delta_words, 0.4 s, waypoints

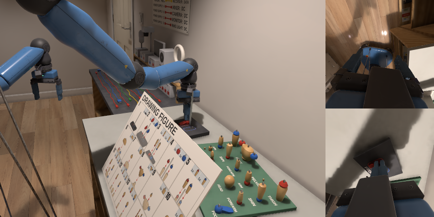R 125 495 1016, 2 99 -17, 99 0 14, 5. L -506 439 1069, 0 100 0, 100 0 -1, 94. Base. Camera 1325, 1 41 91, 100 -3 0

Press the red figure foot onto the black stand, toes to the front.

R down 10 near 1 tipaway 0 close 4 L right 0 B500500500
